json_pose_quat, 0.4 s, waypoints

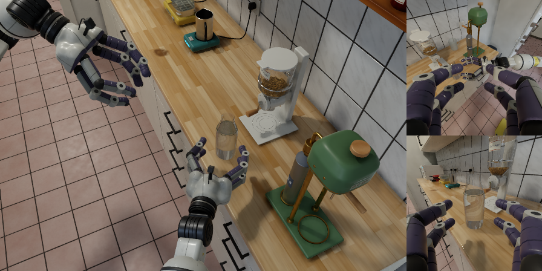R 936 155 118, 55 82 -14, 83 -55 0, 117, tips 29 -72 235, 29 71 235, -29 71 234, -29 -71 235. L 683 252 435, 64 -53 -56, -63 -77 0, 60, tips 30 43 234, 29 -43 235, -29 -43 234, -29 43 234. Camera 649 -522 1116, 19 60 -78, 95 -32 -1
{"right": {"position": [0.936, 0.155, 0.118], "rotation": [0.309, -0.667, -0.356, -0.577], "gripper": 0.117, "thumb": [0.029, -0.072, 0.235], "index": [0.029, 0.071, 0.235], "middle": [-0.029, 0.071, 0.234], "ring": [-0.029, -0.071, 0.235]}, "left": {"position": [0.683, 0.252, 0.435], "rotation": [0.159, 0.831, -0.297, 0.442], "gripper": 0.060, "thumb": [0.030, 0.043, 0.234], "index": [0.029, -0.043, 0.235], "middle": [-0.029, -0.043, 0.234], "ring": [-0.029, 0.043, 0.234]}}

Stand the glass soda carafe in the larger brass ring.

{"right": {"position": [0.943, 0.165, 0.115], "rotation": [0.308, -0.667, -0.354, -0.579], "gripper": 0.098, "thumb": [0.029, -0.060, 0.235], "index": [0.029, 0.059, 0.235], "middle": [-0.029, 0.059, 0.235], "ring": [-0.029, -0.059, 0.235]}, "left": {"position": [0.682, 0.252, 0.435], "gripper": 0.061, "ring": [-0.029, 0.042, 0.235]}}
